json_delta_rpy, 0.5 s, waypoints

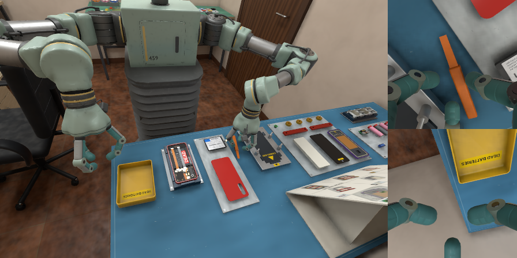R 519 -221 957, 38 1 -93, 63 73 27, 36, tips 0 -26 133, 22 13 133, -22 13 133. L 431 248 827, 5 2 -100, -5 -100 -2, 34, tips 0 25 147, 22 -12 147, -22 -13 146. Base. Camera 806 -85 1345, -66 24 -71, 25 96 9

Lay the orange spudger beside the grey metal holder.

{"right": {"position": {"x": -0.1, "y": -0.5, "z": 0.1}, "rotation": {"roll": 0.3, "pitch": 0.0, "yaw": 0.0}, "thumb": {"thumb_x": 0.0, "thumb_y": 0.1, "thumb_z": 0.0}, "index": {"index_x": -0.4, "index_y": 0.3, "index_z": 0.1}, "middle": {"middle_x": 0.0, "middle_y": 0.2, "middle_z": 0.3}}, "left": {"position": {"x": -1.5, "y": -1.0, "z": -13.1}, "rotation": {"roll": -1.3, "pitch": 2.8, "yaw": -4.2}, "grip": 0.25, "thumb": {"thumb_x": 0.0, "thumb_y": -0.1, "thumb_z": 0.0}, "index": {"index_x": 0.3, "index_y": -0.1, "index_z": 0.1}, "middle": {"middle_x": -0.3, "middle_y": -0.4, "middle_z": 1.0}}, "base": {"forward": -0.4, "left": 0.2, "turn_left": 0.0}}
